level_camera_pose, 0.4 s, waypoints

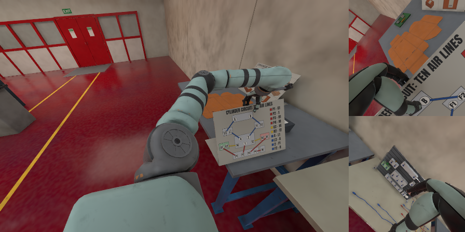R 425 -6 -187, 0 100 0, 98 0 21, 81, tips 13 -10 103, 18 89 104, 3 90 105. L 377 377 512, 3 99 -17, 20 -17 -96, 40, tips 12 -13 104, 18 -65 105, 4 -66 105. Base. Head 78 37. Camera 632, -5 61 79, 100 8 0
R606498203500600500598500521081t500500500i500500500m500500500 L594594378503599483520483404040t500500500i500500500m500500500 B500500500 E500500

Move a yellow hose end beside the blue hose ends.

L594591379503599483520483404040 E499500
